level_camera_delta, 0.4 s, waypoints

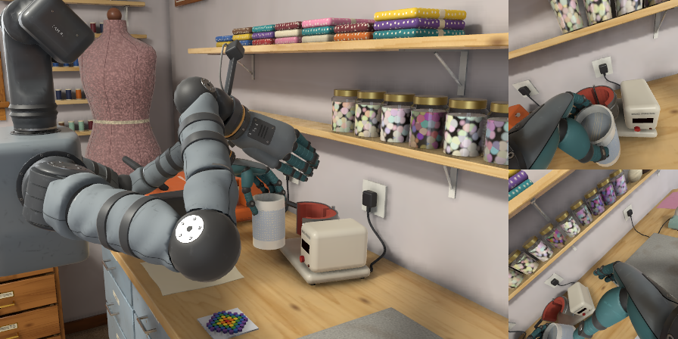R 50 161 866, 18 47 86, 92 23 -32, 96, tips 15 -12 123, 21 106 124, 4 106 125, -13 107 122, -28 104 102. L 30 346 1140, 36 91 -20, -76 16 -63, 72, tips 15 -6 125, 21 -94 125, 3 -92 125, -12 -89 122, -28 -91 108. Camera 508, 0 22 97, 100 0 0

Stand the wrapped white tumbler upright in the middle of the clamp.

R500500500 L510495563501503499485t503472497i499519500m500506500r500500500
